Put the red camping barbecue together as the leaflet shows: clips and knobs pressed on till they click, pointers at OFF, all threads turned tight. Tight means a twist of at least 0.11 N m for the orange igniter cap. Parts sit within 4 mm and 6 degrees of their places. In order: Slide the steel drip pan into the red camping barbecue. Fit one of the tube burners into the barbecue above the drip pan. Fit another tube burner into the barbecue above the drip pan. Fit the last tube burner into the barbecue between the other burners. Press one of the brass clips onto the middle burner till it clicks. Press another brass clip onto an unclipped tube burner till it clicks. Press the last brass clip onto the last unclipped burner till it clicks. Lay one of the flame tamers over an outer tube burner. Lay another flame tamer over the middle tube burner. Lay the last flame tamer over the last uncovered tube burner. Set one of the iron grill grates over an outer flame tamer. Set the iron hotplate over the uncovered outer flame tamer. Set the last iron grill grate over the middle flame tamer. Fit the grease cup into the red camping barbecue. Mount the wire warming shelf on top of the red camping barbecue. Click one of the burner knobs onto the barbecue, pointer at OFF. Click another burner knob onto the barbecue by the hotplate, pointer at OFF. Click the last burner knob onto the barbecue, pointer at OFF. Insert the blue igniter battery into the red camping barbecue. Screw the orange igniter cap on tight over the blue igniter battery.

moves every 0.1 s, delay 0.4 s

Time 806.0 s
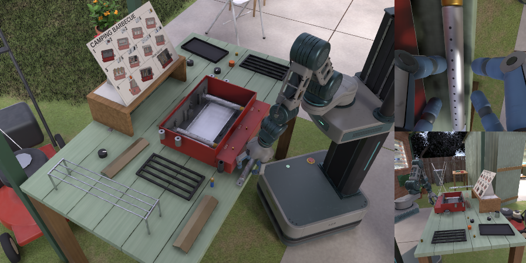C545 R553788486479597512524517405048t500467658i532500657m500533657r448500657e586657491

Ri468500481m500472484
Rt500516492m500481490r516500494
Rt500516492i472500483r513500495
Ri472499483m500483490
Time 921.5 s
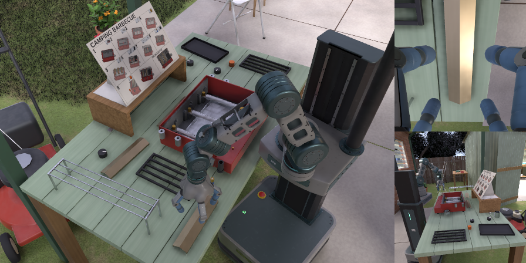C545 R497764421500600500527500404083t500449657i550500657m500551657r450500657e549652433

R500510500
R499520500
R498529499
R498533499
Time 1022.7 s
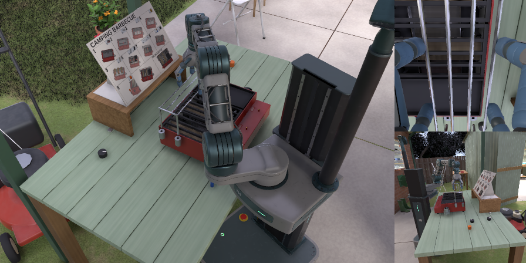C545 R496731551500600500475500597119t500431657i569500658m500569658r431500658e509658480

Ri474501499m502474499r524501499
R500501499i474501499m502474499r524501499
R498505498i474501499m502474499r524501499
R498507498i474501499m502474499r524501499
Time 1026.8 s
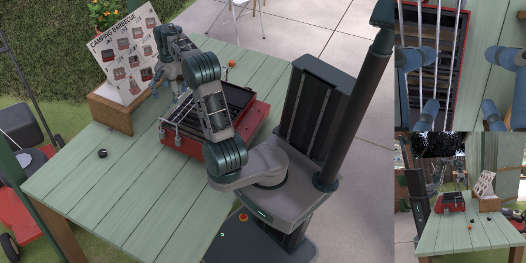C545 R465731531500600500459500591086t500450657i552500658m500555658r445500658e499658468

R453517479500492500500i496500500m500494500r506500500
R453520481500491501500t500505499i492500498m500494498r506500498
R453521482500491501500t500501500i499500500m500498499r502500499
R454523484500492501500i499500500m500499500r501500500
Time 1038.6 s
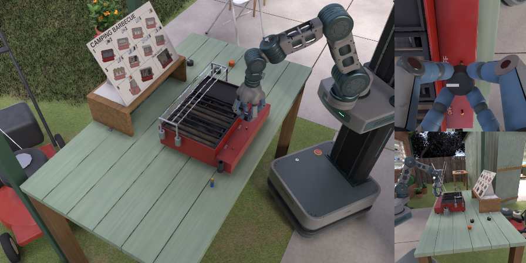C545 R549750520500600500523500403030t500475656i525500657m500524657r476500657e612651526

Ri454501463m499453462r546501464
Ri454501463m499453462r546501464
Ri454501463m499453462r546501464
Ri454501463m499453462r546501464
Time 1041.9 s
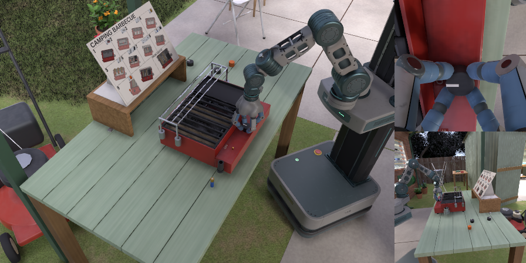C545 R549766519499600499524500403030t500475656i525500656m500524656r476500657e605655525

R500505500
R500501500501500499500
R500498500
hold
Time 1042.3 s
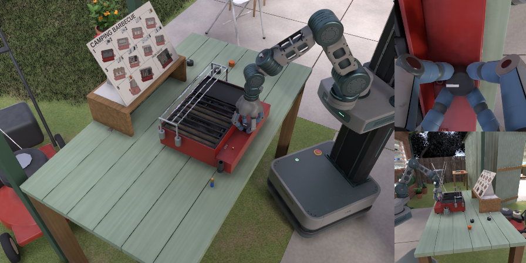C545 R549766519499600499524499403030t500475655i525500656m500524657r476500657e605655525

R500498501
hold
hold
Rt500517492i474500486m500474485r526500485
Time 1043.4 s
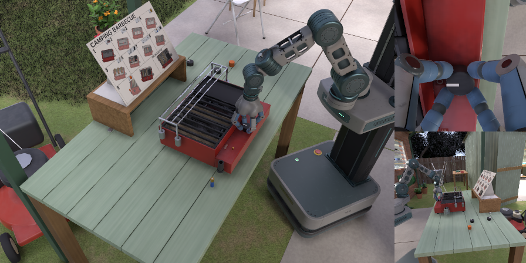C545 R549765519500600500524500403036t500472656i528500657m500527657r473500657e605655525

R501494500t500500501i501500500m500503500r497500500
R501481500t500498501i502500500
R502472508500501500500t500491501i508500501m500509501r491500501
R506469520500503500500t500491501m500508501
R510473534500506499500
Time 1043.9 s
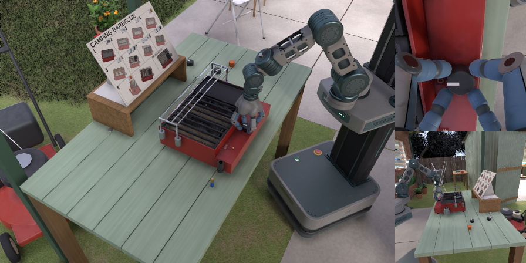C545 R549765519500600500524500403037t500472656i530500657m500528657r471500657e606655525

R512478544500509499500i503500500r497500500
R511484550500511499500i502500500
R509488552500512500500t500499500m500501500
R508490553500513500500
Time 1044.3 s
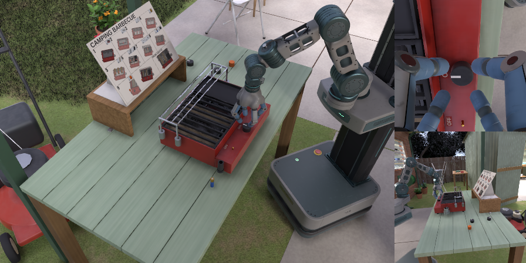C545 R551753525500600500521500402053t500464657i536500657m500536657r464500658e613650528

R506492554500514500500
R503494555501515499500
R501495555501515499500
R498496554500516500500e489505521
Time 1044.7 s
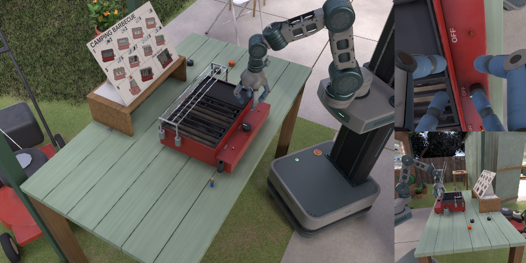C545 R555747546500600500505500400057t500462658i538500658m500538658r462500658e618647537

R496498555500516500500
R493500554500516500500
R489502554501516500500
R487503553501517500500
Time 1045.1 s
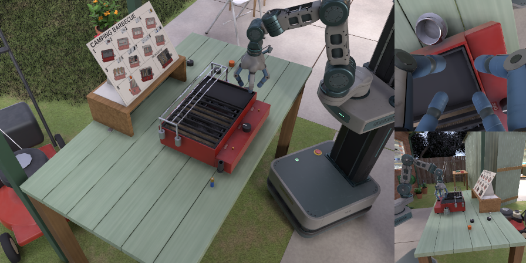C545 R555744573500600500480500402058t500461658i538500658m500538658r462500658e614647546

R485505552501517500500
R483508551500517501500
R481510550500516501500
R479512549501516501500
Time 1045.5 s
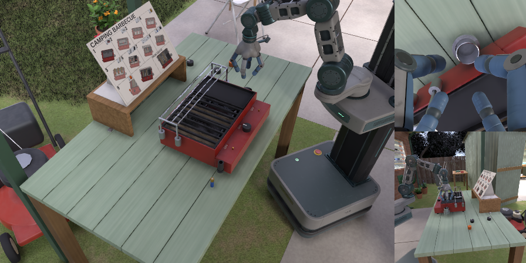C545 R552744593501600500460500408058t500461658i538500658m500538658r462500658e606651559

R477515548501516500500
R476519546500515500500
R476522544500515501500
R476524542501514501500
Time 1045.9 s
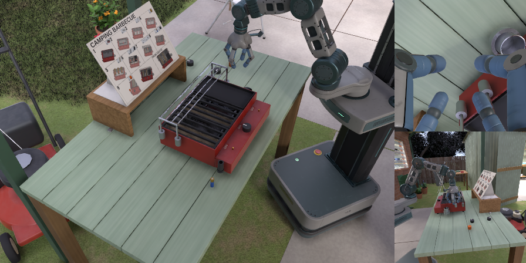C545 R544748614500600500439500421058t500461658i538500658m500538658r462500658e595658575

R477527541501513501500
R478531537501512501500
R481535533501512501500
R487533522500509501500
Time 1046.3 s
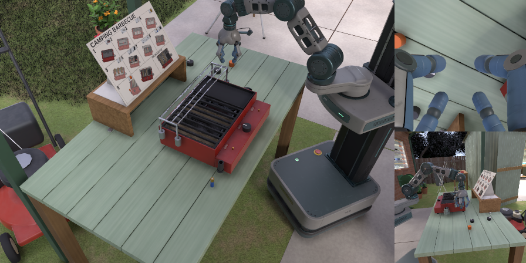C545 R533756634501600499422500437058t500461658i538500658m500538658r462500658e585671592

R493528510
R497518502501501502500
hold
R500501500
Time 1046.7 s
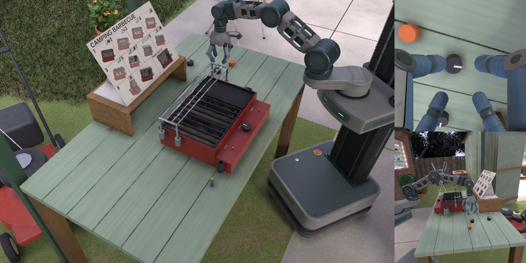C545 R525769649501600500412501452058t500461658i538500658m500538658r462500658e578687606

R501500500500500500500e500502498
Re499504498
hold
hold
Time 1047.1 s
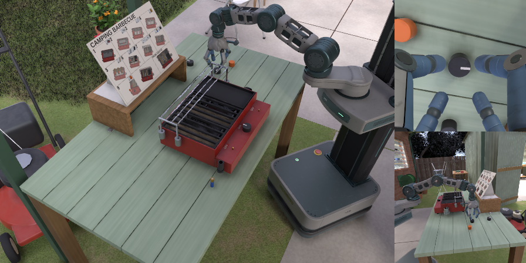C545 R524776650500600500411500454058t500461658i538500658m500538658r462500658e577690606

hold
R501512500500505500500
R502523500500509500500
R502527500500507499500
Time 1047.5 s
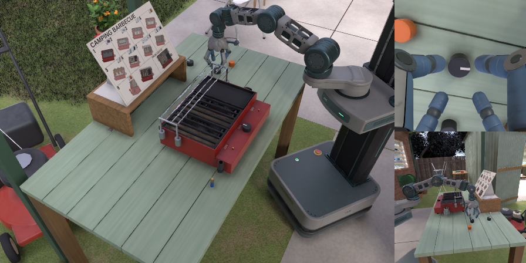C545 R524776650500600500411500454058t500461658i538500658m500538658r462500658e577691606

R501523500500503500500
R500514500
hold
hold
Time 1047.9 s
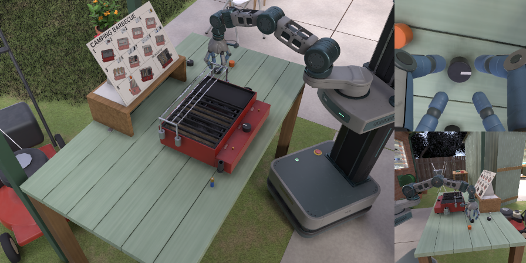C545 R524782650500600500408500462058t500461658i538500658m500538658r462500658e576694606

Rt500505500i495500500m500495500r505500500
hold
Rt500505500i495500500m500495500r505500500
Rt500505500i495500500m500495500r505500500
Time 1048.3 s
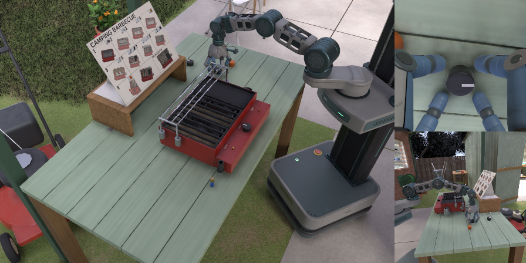C545 R524787650500600500407500463058t500461658i538500658m500538658r462500658e576696607

Rt500505500i495500500m500495500r505500500
Rt500505500i495500500m500495500r505500500
Rt500505500i495500500m500495500r505500500
Rt500505500i495500500m500495500r505500500
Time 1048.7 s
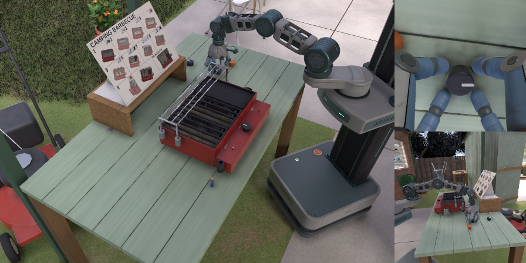C545 R524787650500600500407500463047t500467658i533500658m500533658r467500658e576696607

Rt500505500i495500500m500495500r505500500
Rt500501500i499500500m500499500r501500500
Rt500513494i480500491m500480491r520500491
Rt500525485i463500476m500462476r537500476
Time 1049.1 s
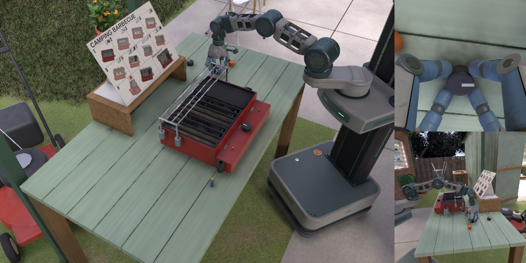C545 R524787650500600500407500463035t500473658i527500658m500527658r473500658e576696607

Rt500533478i453500463m500452463r548500463
Ri454500464
Rt500531480r546500464
Rt500530481i455500465
hold
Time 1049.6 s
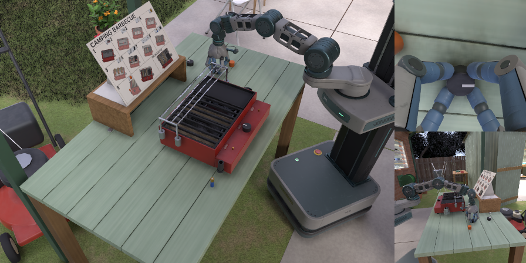C545 R524787650500600500407500463030t500476656i525500657m500525657r475500657e576696607

R500498500
R500487500500501500500
R502475498500503500500
R508465492500508500500
R515460485500514500500
R519460476500518499500
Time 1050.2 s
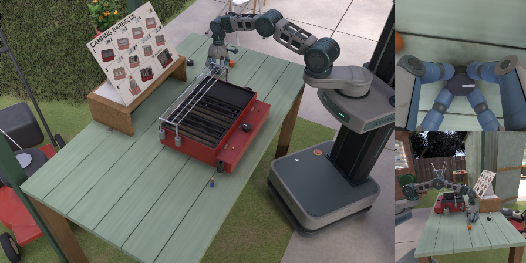C545 R524786650500600500407500463030t500476656i525500657m500525657r476500657e576695607

R521464469500519499500
R521470465500519499500
R521474463500519499500
R520478462500519499500e518476463
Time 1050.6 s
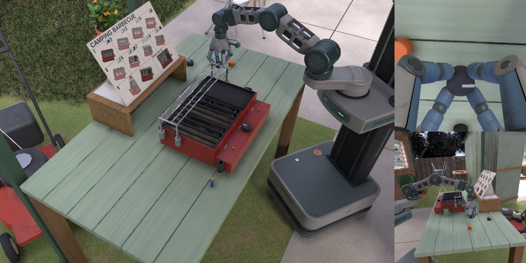C545 R529771646500600500403500477030t500476656i525500657m500525657r476500657e581681599

R519480461500519500500
R518483460500519500500
R517485460499519499500
R516487460499519499500
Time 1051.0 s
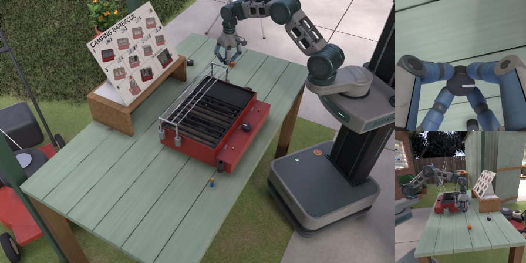C545 R538759631500600501400500505030t500476656i525500657m500525657r476500657e589668584

R516488460500519499500
R516490459500519499500
R515492459500519500500
R515493459499519500500
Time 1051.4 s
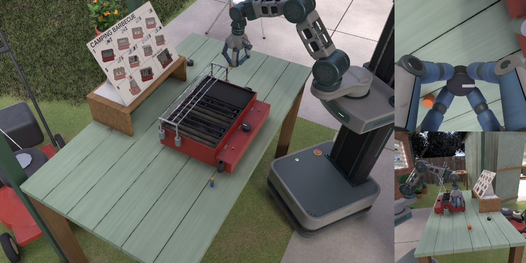C545 R546752615500600501405500533030t500476656i525500657m500525657r476500657e598659569

R515493457499519499500
R514495456500519499500
R513497456500518500500
R513499454500518500500
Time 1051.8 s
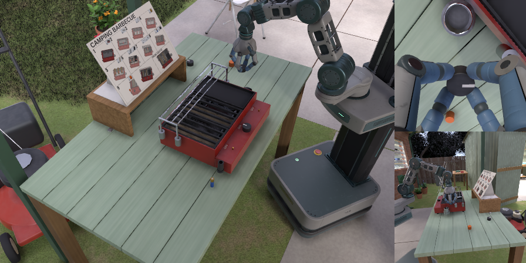C545 R553748597500600501418499558030t500476656i525500657m500525657r476500657e607653556

R513501452500519500500t500530482i455501465m500453462r546501464
R512503450500519500500
R512505449499519500500
R510509451499518500500
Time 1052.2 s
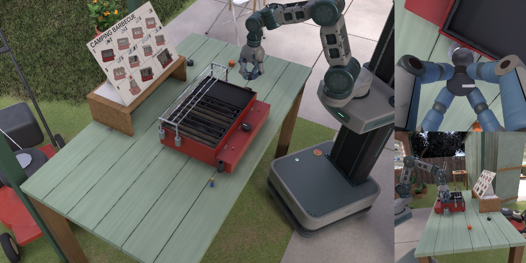C545 R559746579500600501437499578030t500476656i525500657m500525657r476500657e616649544

R508512455500516500500
R504515472500510500500
R501516489500505500500
R500511499
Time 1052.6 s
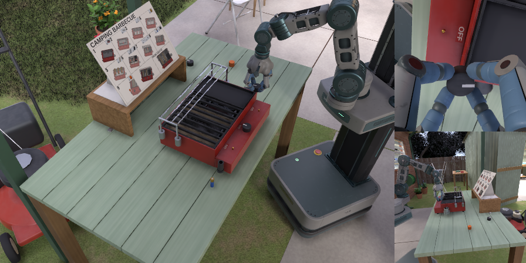C545 R565748557500600501461499592030t500476656i525500657m500525657r476500657e624647534

hold
hold
hold
hold
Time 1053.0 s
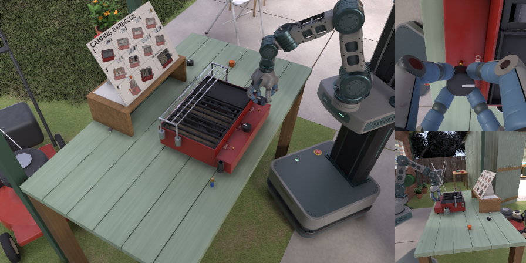C545 R566754547500600502474499597030t500476656i525500657m500525657r476500657e624648531

hold
R498510500499500499500
R497520500
R498521500499500499500
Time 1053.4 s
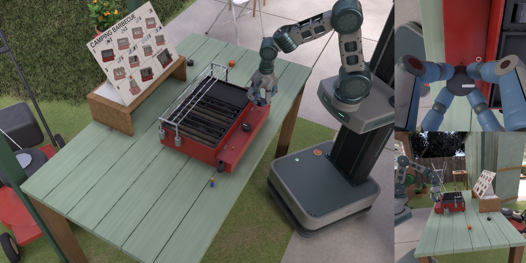C545 R567754548500600501474499597030t500476656i525500657m500525657r476500657e624648532

R500515500e493507501
R500511500
R500509500t500529483i455501465r546501464
R500506500i455501465r546501464
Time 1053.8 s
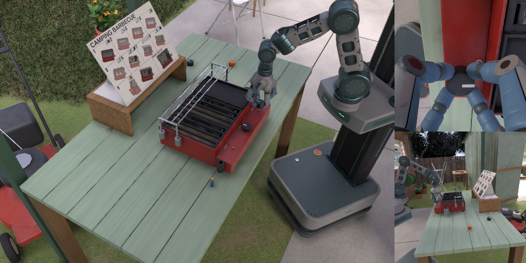C545 R566760547501600500474500597030t500476656i525500657m500525657r476500657e619650533

Ri455501465r546501464
R500500500i455501465r546501464
Ri455501465r546501464
R500501500i455501465r546501464
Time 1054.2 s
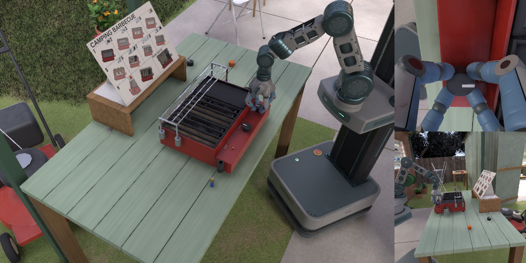C545 R566764548502600500474500597030t500476656i525500657m500525657r476500657e617652533

R500505500i455501465r546501464
R500510500i455501465r546501464
R499512500i455501465r546501464
R500516500t500531480m500454464
hold
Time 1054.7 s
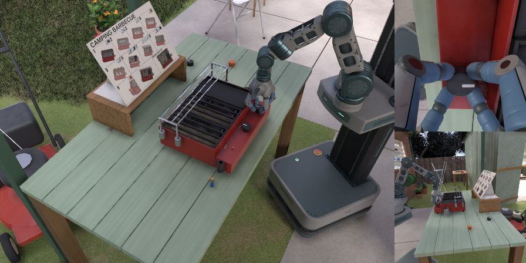C545 R566765547502600500474500597030t500476656i525500657m500525657r476500657e617652533

hold
R499515500
hold
R499514500
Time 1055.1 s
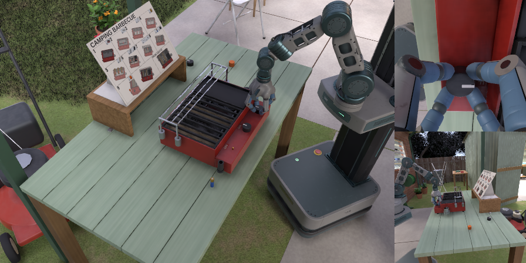C545 R566766548501600500474500597030t500476656i524500656m500525657r476500657e616652533

R499510500
R499506500
R499501500
R499498500
R499498500
hold
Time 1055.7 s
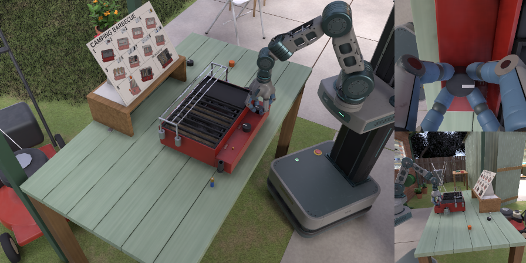C545 R566766548501600501474500597030t500476656i524500656m500525657r475500657e616652533

hold
Rt500517492i474500486m500474486r526500486
Rt500501500i501500500m500501500r501500500
R499498500t500498500i502500500m500502500r498500500
Rt500496500i504500500m500504500r496500500
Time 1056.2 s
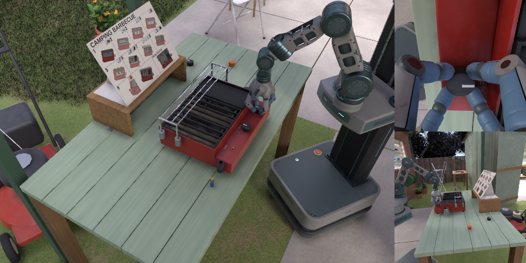C545 R566766548502600500474500597030t500476656i524500656m500525657r475500657e617652533

Rt500497499r497500499
hold
hold
hold
R500493501m500501500
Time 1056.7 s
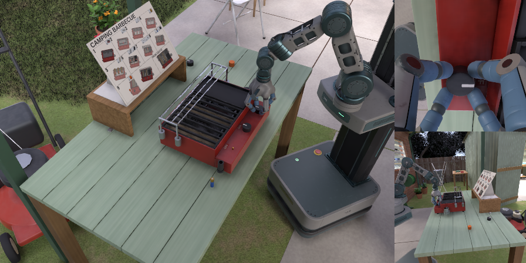C545 R566765547501600500474500597037t500472656i528500657m500529657r471500658e617652533

R500481501
R501471507500499500500t500493501i508500500m500508500r492500500
R503465517500498500500t500492502r492500501
R502466530500497500500t500492502i508500501
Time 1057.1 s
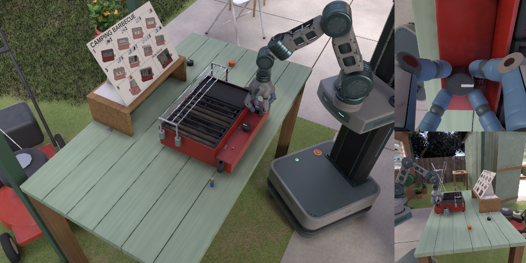C545 R566764548501600500474500597039t500471656i529500657m500529657r470500657e617652533

R501471541500496500500t500496501m500504501r496500501
R497478548500495500500t500498500r498500500
R493484551499495499500
R489489552500496499500i501500500
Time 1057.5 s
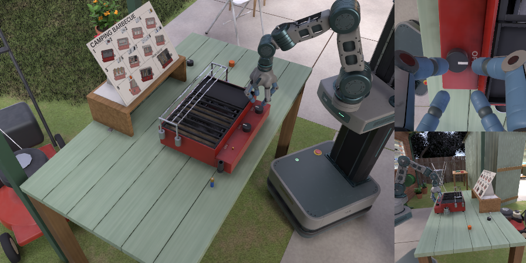C545 R566750554501600500471500596053t500464657i536500657m500536657r464500657e624648534

R485494552500496500500
R482498550500495500500
R478501549500495500500
R474505547501495501500
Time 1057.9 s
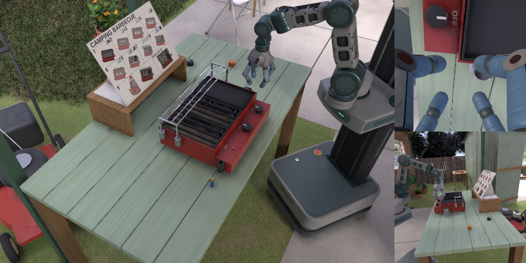C545 R563743576501600500465501594057t500462657i538500658m500538658r462500657e619648543

R471507545501495501500e471518533
R468509542500495501500e470522534
R465512540500495501500
R463514538501495501500
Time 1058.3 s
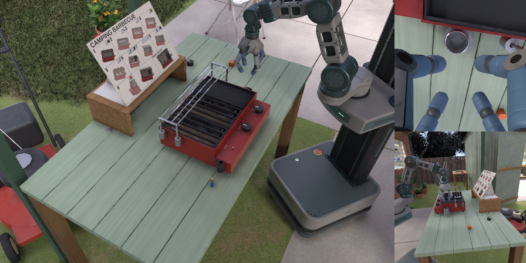C545 R554743596501600500458501591058t500462657i538500658m500539658r462500657e607652557

R461515534501495501500
R459515530500496501500
R459515526500497501500
R464514520501497501500
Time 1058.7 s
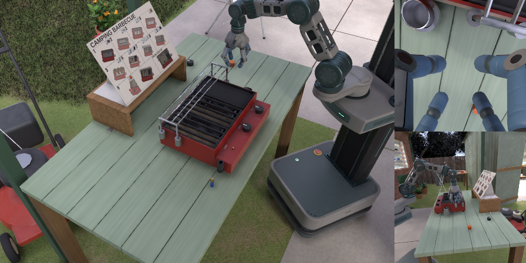C545 R539747614501600500451501587058t500462657i538500658m500539658r462500657e593662572

R473510512501497501500
R483506506
hold
R498500501
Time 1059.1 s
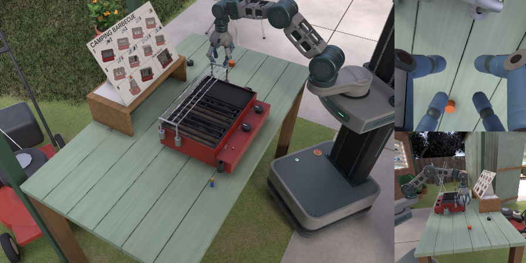C545 R521754625501600500446501584058t500462657i538500658m500539658r462500657e580675585

R499499499500500501500
hold
hold
B503500497
